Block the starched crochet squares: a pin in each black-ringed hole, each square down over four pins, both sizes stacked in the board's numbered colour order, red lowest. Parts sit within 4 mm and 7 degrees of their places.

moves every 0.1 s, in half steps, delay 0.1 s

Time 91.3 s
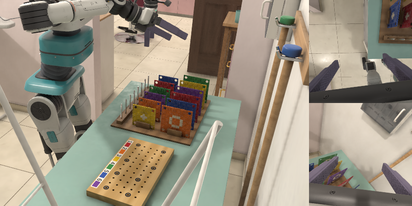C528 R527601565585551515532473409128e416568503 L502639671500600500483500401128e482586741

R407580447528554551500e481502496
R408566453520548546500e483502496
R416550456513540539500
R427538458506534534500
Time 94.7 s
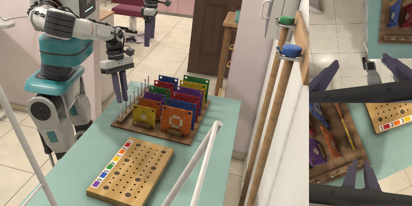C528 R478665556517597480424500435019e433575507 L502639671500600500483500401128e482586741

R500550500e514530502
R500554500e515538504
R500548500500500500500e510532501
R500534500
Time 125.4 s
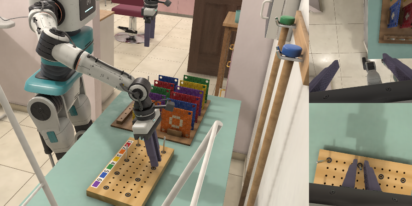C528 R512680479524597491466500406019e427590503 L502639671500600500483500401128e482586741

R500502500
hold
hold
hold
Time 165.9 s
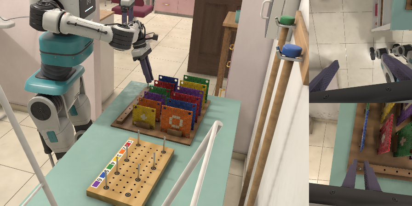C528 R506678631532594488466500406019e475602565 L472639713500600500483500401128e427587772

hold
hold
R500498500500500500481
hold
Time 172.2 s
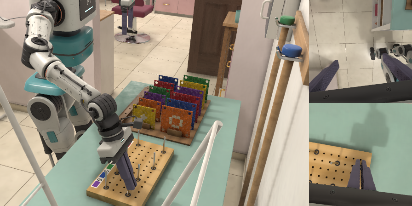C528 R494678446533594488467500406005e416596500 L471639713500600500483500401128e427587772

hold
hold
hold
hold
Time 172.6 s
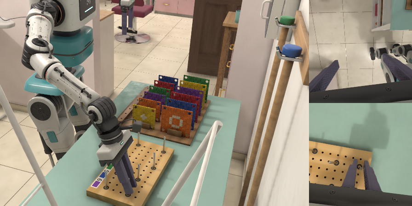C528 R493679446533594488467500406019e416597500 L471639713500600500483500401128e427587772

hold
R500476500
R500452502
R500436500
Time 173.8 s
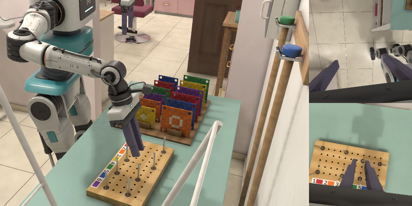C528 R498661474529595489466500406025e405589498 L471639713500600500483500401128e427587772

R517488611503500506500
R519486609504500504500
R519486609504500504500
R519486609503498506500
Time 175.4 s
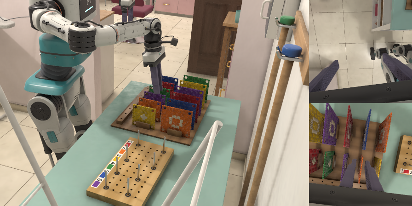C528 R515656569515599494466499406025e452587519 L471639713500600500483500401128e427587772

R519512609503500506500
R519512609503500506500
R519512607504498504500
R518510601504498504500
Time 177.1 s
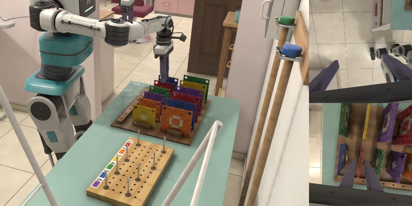C528 R522665609508600497466500406025e472593550 L471639713500600500483500401128e427587772

R500526500
R498514502
hold
R500500500
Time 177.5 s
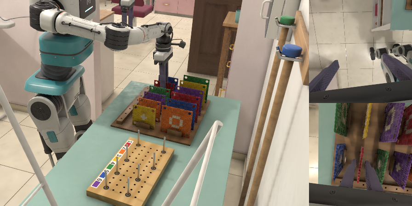C528 R522671609508600497466500406025e472596550 L472639713500600500483500401128e427587772

R502500500500500500475
hold
R500500500
hold
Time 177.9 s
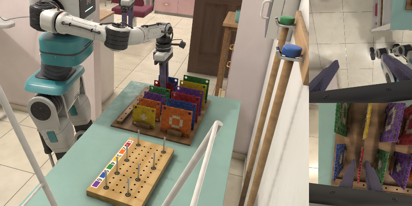C528 R522671609508600497466500406025e472596550 L472639713500600500483500401128e427587772

hold
hold
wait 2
R500478500
R500454500
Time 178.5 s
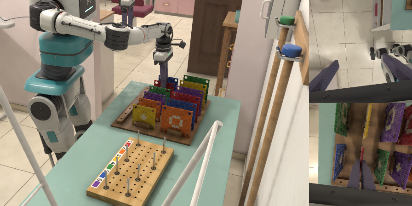C528 R522671609508600497466500406005e472596550 L471639713500600500483500401128e427587772

R500430498e502462496
R497418492496498500500e501452494
R489412473490492499500e497444490
R482412452483488496500
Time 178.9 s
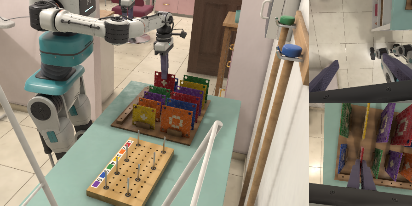C528 R521655607509599495467499405005e472585548 L471639713500600500483500401128e427587772

R478420432477484495500
R474434420473480493500
R474452413471478491500
R475464406471480489500
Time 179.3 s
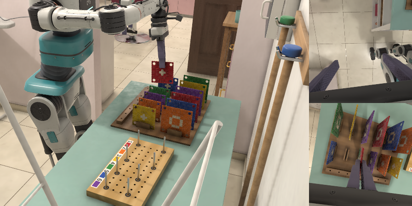C528 R517641595515597482478486403005e468578542 L472639713500600500483500401128e427588772

R476480402471480489500e464476448
R478492400471480489500e459484444
R480502398471480489500e455494443
R482512395472480487500e446502438
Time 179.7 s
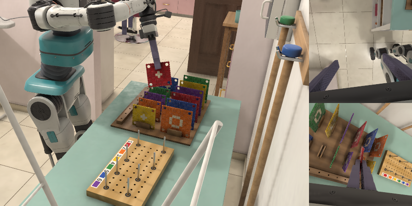C528 R511635571529588463492464407005e457573526 L471639713500600500483500401128e427587772

R483516393472480487500
R484518395472480487500
R482518397472480487500
R482518399472480487500
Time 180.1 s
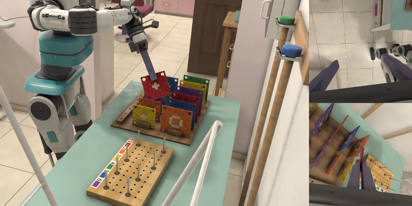C528 R508639548544576452502446416005e442576512 L471639713500600500483500401128e427587772

R480516402473480489500e413518448
R481516404473480489500
R481516406472478487500
R479518408472478487500
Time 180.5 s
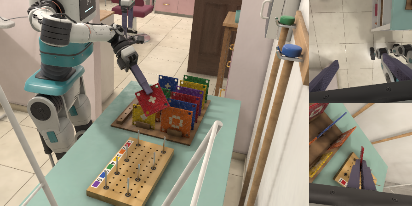C528 R504642529556563446508431428005e427580504 L471639713500600500483500401128e427587772

R475518408472478487500
R475518408472480487500
R473520411472480485500
R471522411472478485500e384518508
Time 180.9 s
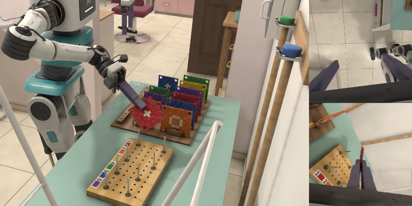C528 R499647509570546445511417445005e400589498 L471639713500600500483500401128e427587772

R469522411472478485500e403502513
R467524411472478487500e433490514 Le498498500
R466524415472478487500e461486509 Le500504500
R466524415472476487500e484488502
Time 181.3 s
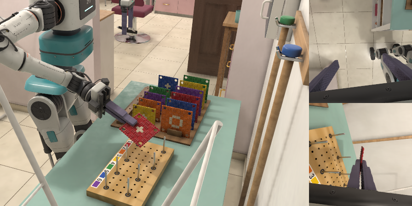C528 R491653487584525451509406468005e378589501 L471639713500600500483500401128e427587772

R466524417472476487500e507498495
R469528421475478489500e529504491
R474530431477480489500e549516486
R477534442479482490500 Le498496500
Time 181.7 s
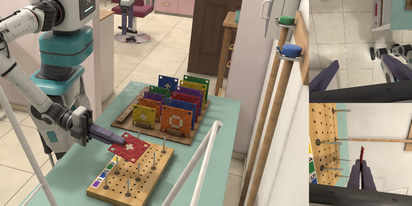C528 R484658471592510461505401486005e380589500 L471639713500600500483500401128e427588772

R483534460483486492500
R489526475489490495500e540534499
R495514489494496499500e512520501
hold
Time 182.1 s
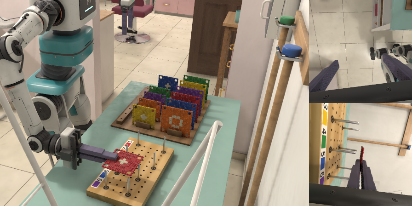C528 R480665462596500472500400499005e392595499 L471639713500600500483500401128e427587772

hold
hold
R502512498500502500500
R504526498502502502500
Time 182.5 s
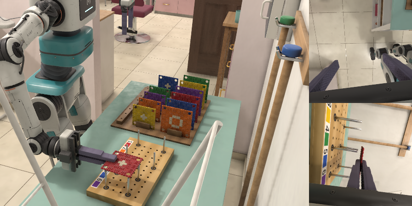C528 R480666462596500472500400500005e392596499 L472639713500600500483500401128e427588772

R502534498503502506500
R500536500503502510500
R500536500503500512500
R500536500506500513500
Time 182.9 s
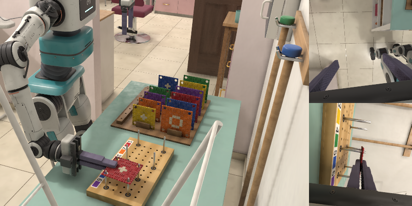C528 R480672461596504471504400498005e395599499 L472639713500600500483500401128e427588772

R500532500506500513500
R500526500505500511510
R500514500503500508509
hold
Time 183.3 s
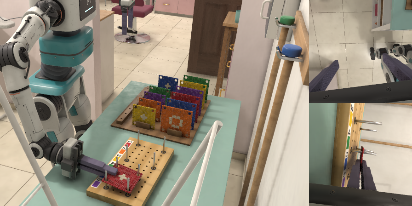C528 R480679461595514472513401495005e396600499 L471639713500600500483500401128e427588772

R500500500
hold
hold
hold
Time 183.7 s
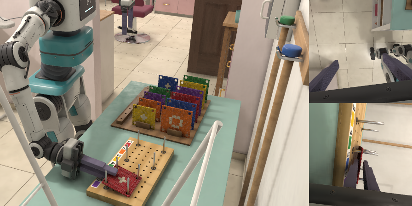C528 R480680461595516472515401494014e396599499 L471639713500600500483500401128e427588772

R479498509
R458496517
R446494522500502500500
R451492528502504500500
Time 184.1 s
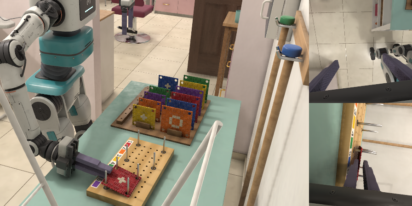C528 R473679464594516471515401494014e392597499 L471639713500600500483500401128e427588772

R470486536508512499500
R489478544512520501510
R504472552516526502500
R513470557519530504500
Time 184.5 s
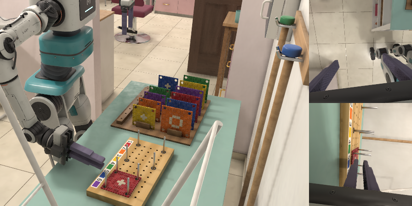C528 R469675472590518462514402486014e386592499 L471639713500600500483500401128e427588772

R517472560523530505500
R519474562525526507500
R523474560527524509500
R527478557527522511500
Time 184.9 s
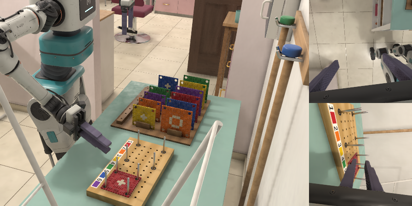C528 R473669485579531447513407466024e381587500 L471639713500600500483500401128e428588772

R529482559529520511500
R531484559529520511500
R533484557530520513500
R531486557530522513500
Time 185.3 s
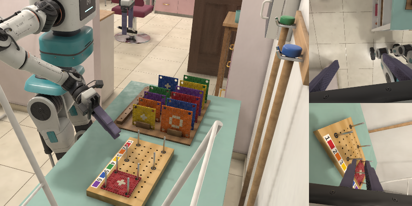C528 R479665498567548444514418445024e383588500 L471639713500600500483500401128e428588772

R531488557530522513500
R529490559530522513500
R529490561529522511500
R529490561527524511500
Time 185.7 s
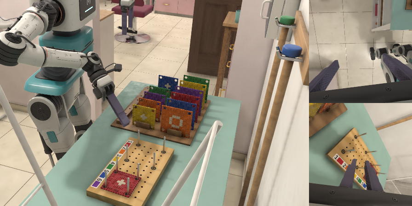C528 R486662510553566447510433426024e395593498 L471639713500600500483500401128e427588772

R527492561527524511500
R528492563529522511500
R526490565529522511500
R524490568530522513500
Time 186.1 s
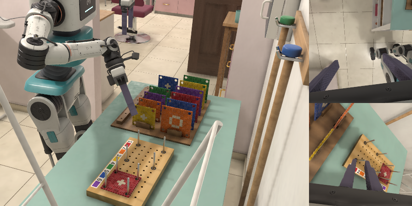C528 R493659526537582456499453412024e417596501 L471639713500600500483500401128e427588772

R522492570530522513500
R523494572529522511500e567496524
R523496572527522511500e563498525 Le498492500
R525498572529522511500
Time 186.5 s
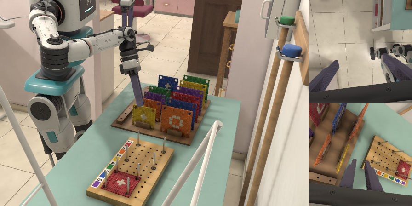C528 R497658539525592468489470405024e428597504 L472639713500600500483500401128e427588772

R525504572529522511500
R524508570529522511500
R522510566525520509500
R519508558523516507500
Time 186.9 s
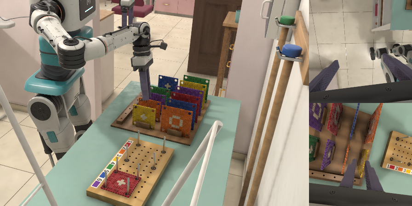C528 R503659555513598486474490404024e440599510 L472639713500600500483500401128e427587772

R515506545519512506500
R511506529513508505500
R506504515506504501500
R503500506
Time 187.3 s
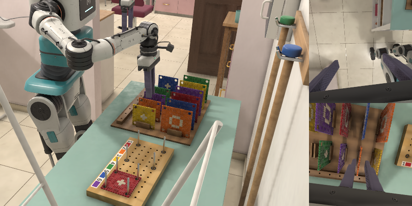C528 R506660564508600497466500406024e445601515 L472639713500600500483500401128e427587772

hold
hold
R500514498
R500530498
R498542498
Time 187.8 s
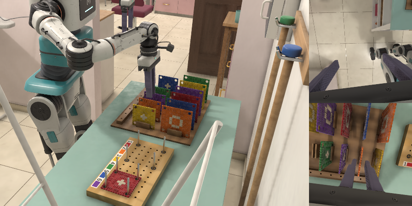C528 R506661564508600497466500406024e445602515 L471639713500600500483500401128e427587772

R500544498
R500538498
R500528500
R500514500
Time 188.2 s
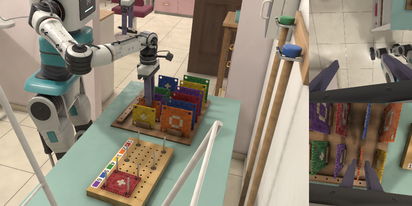C528 R506670563508600497466500406024e444605515 L472639713500600500483500401128e427587772

hold
hold
R500500500500500500476
hold
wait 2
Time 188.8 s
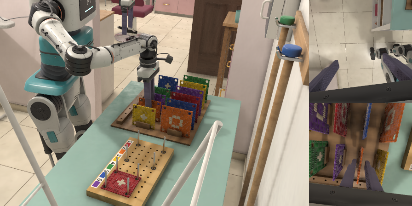C528 R506672563508600497466500406024e444606515 L471639713500600500483500401128e427587772

hold
hold
hold
hold
R500476500e502486498
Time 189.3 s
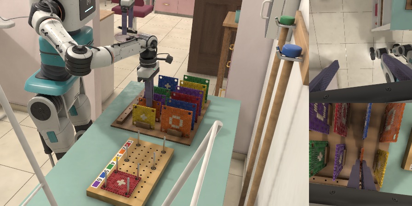C528 R506672563508600497466500406005e444606515 L471639713500600500483500401128e427587772

R500450500e504474496
R500428496498498500500e505466495
R495416491494496499500
R491408477483488496500
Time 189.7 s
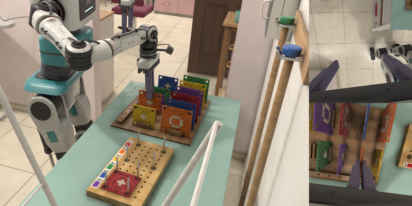C528 R505657562509599495468498405005e445599514 L471639713500600500483500401128e427587772

R490410463475482493500
R486422453471478491500
R486438447471478489500e480454482
R487458439471478489500e467454478
